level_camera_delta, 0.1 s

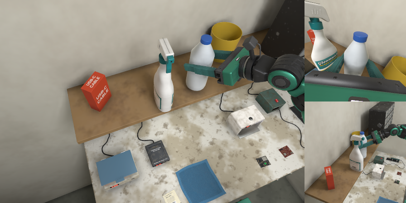R 136 491 493, -68 42 60, 66 0 75, 74. Camera 1917, -2 83 55, 100 2 0

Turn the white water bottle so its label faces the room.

R491499516500520500498
